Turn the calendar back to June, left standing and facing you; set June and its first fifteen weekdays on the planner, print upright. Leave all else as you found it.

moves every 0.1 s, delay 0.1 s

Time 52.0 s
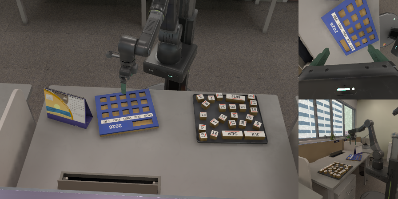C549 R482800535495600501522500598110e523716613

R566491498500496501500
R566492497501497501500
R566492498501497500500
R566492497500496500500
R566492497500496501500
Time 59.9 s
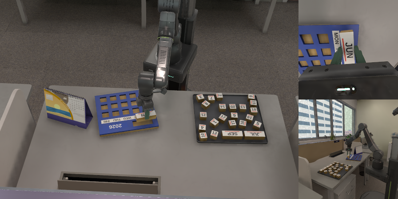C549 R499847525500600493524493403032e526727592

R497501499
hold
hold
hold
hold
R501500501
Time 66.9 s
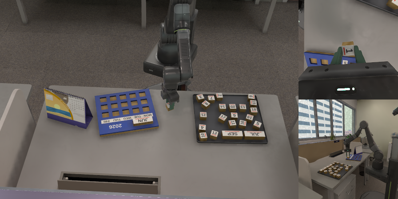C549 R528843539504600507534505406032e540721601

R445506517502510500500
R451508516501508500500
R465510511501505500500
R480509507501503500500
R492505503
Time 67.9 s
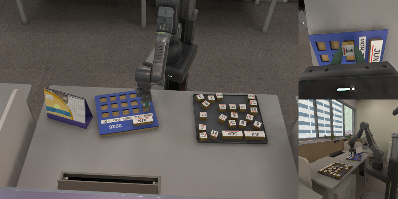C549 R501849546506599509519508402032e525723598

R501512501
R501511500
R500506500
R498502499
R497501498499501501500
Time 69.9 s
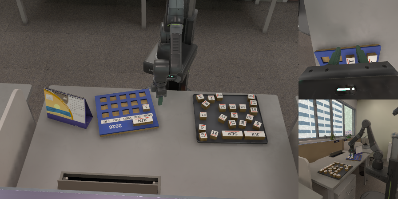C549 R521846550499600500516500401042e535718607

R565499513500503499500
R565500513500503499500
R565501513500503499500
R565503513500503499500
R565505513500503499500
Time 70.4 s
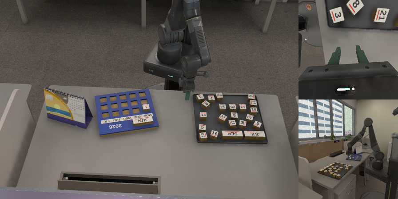C549 R557846558499600500510500401042e549715616

R564506512500503499500
R564507512500502499500
R561508512500502499500
R555509511500502499500
R540510508
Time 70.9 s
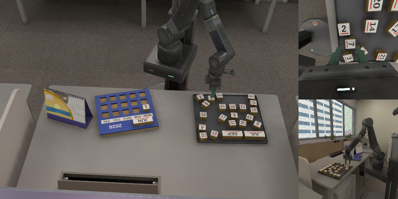C549 R594850567499600500505500400042e568719618

R525510505
R511506502
hold
hold
R500500500
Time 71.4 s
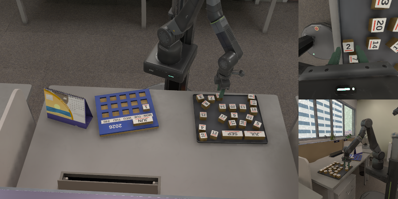C549 R600853568500600500505500400042e573721617

R500500500
R499500500
hold
R499500500
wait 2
R500507500
R500514500
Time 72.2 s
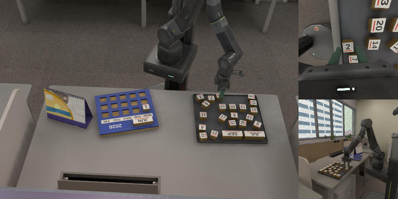C549 R600853568500600500505500400042e573721617

R499513500
R499507501500500500460
R499502501500500500460
R500500500500500500460
hold
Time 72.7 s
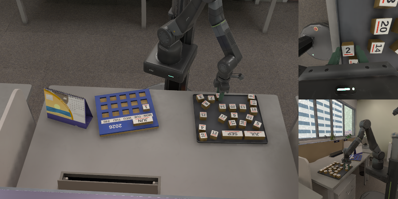C549 R600859568500600500505500400041e576723614

R499500501500500500467
hold
R499498501
R499490500
R497480499500501500500
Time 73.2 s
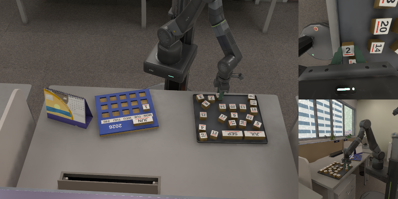C549 R600858568500600500505500400032e576723614

R482472497500506500500
R465470494499511500500
R449477491499515501500
R439486489499519502500
R434493488499523502500
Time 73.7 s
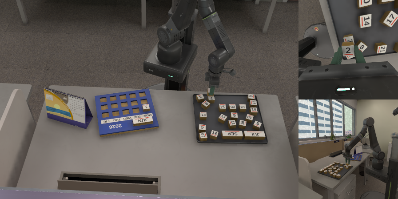C549 R583845564499600499486499401032e563716620

R433495488499525502500
R432497488499526503500
R432498488499527503500
R433499489500528503500
R433500489500528503500
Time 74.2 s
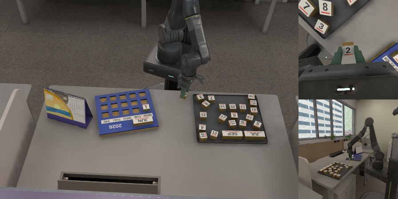C549 R543843555495600500437497422032e546715616

R433501488500528503500
R433502488500527503500
R433504489500525503500
R433505489501524503500
R436507489501521502500
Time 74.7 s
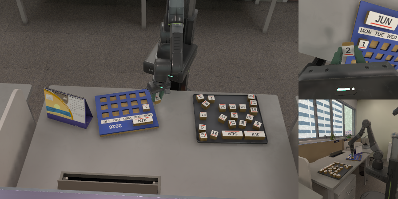C549 R507844548492600504408494462032e532719606

R443508490500517502500
R458510493500512502500
R474510496500507502500
R488506498500503501500
hold
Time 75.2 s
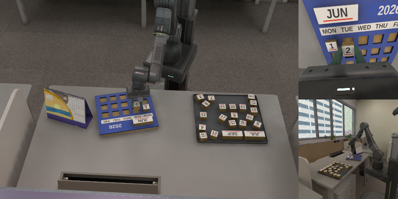C549 R488849544491599506402493481032e523724598

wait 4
R501499501
hold
hold
hold
R500507500
R500513500
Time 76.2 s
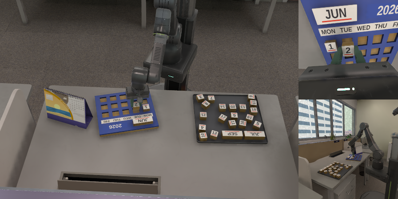C549 R488849544491599506402493481032e523724597

R500511500
R501506500
R502503499
R503501499499500500500
R502504500496500496500
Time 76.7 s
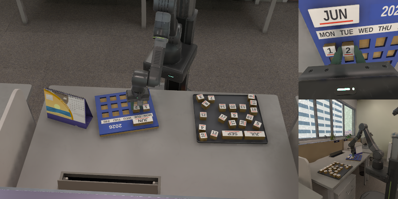C549 R488854543491599506402493481032e522726593

R500507502494501491510
R500506502496501493505
R500502501498500497500
hold
R500498501
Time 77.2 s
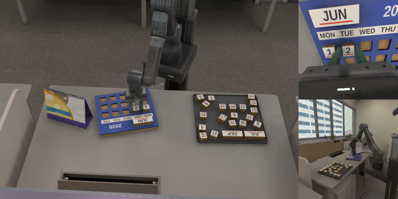C549 R488856543500600500402500482042e519727594

R501489501500499500500
R505480502500497500503
R524478506500489500500
R545481511500480500500
R559487514500471501500
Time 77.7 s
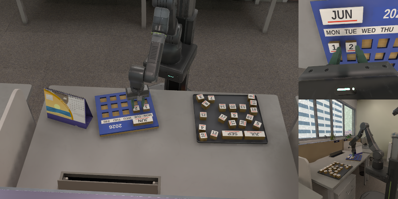C549 R492850544500600500403500474040e523723599

R564493515500466500500
R565497515500463499500
R565500515500461499500
R566502515500460500500
R566503516500459500500
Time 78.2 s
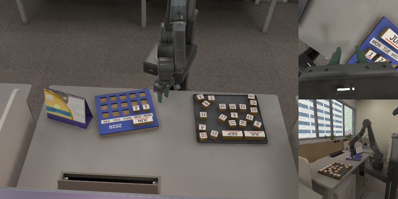C549 R526846553500600500438500421040e539716611

R565505515500460499500
R565507515501463499500
R562509514501467499500
R556510513500472499500
R541511510500481499500
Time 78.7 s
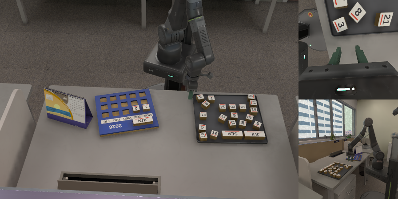C549 R562849562499600500506500400040e554716616

R525510506500489499500
R511506502
R503502501500499499500
hold
hold
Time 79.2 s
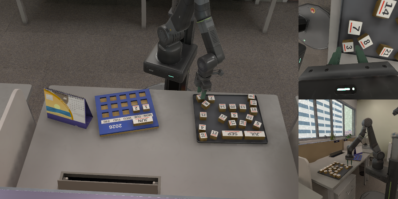C549 R574853566500600500525500403040e561718615

hold
hold
R499499500
R498499500
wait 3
R500508501
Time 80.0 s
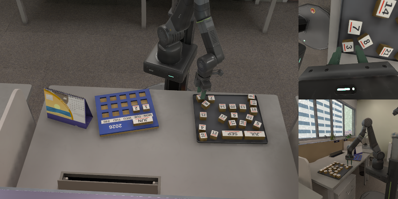C549 R574853565500600500525500403040e561718615

R500515501
R499513501
R499506500500500500460
R499502501
hold
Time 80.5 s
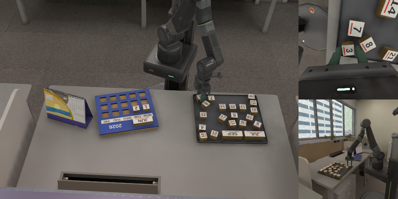C549 R574859565500600500525500403040e563720611

hold
hold
hold
R500498500
R499489500
R496479500
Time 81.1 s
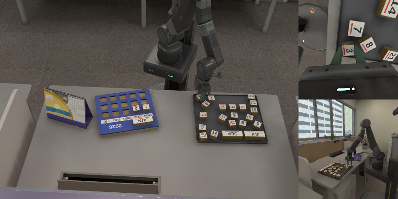C549 R574858565500600500525500403032e562719613

R481472498
R464470493501500499500
R448477489502501499500
R437486487
R433493486501501500500
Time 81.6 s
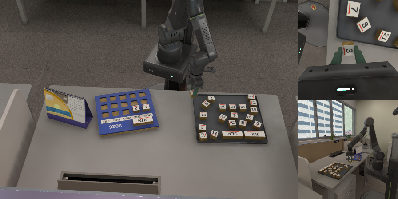C549 R560845562501600501525501403032e551715619

R432496487502502499500
R432498487
R433499486502501500500
R433500486502501500500
R432502487502502500500
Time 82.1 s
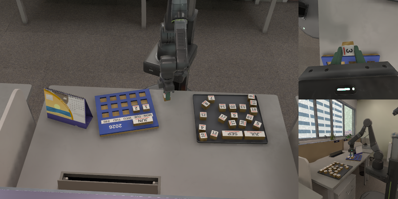C549 R524843553504600505522504403032e537716611

R432503487502502499500
R433505487
R436507487501501500500
R442509488502501500500
R457511491
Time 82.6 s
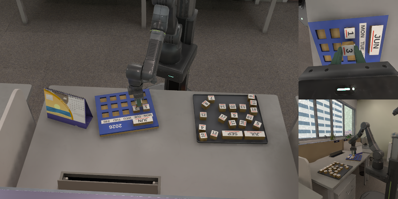C549 R488845544506600508519506402032e519724599

R474511495
R489506499
hold
hold
hold
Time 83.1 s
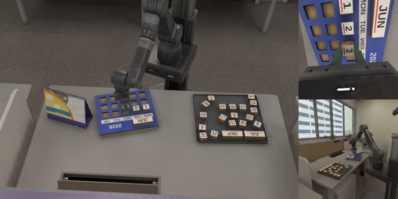C549 R475849541506599509519508402032e512729593

hold
hold
R501499500
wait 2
R501500501
hold
R501503501
R500510501
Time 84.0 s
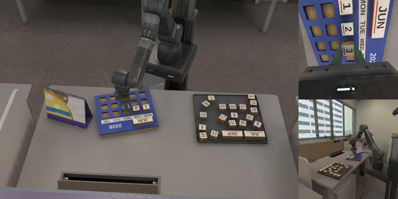C549 R475849541506599509519508402032e512729593

R500512501
R500509501
R499505500
R498502498
R498502498497501502500
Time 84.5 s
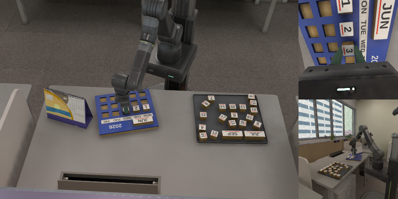C549 R475854541506599509519508402032e511731590

R501506500493501505500
R502506501492500506510
R501502501496500503505
hold
R500500501500500500500
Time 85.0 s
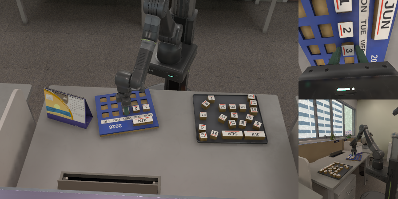C549 R475856540500600500518500402042e512730592

hold
hold
R501495501
R501486501
R512480497500496500505
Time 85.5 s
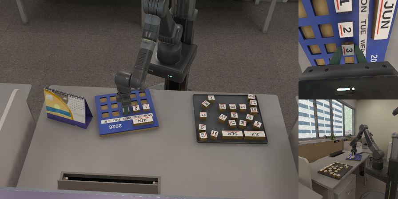C549 R475855541500600500518500402037e512730592

R533479490500490500500
R550483485500484500500
R559489483500480500500
R562495482500478500500
R562498481500476500500
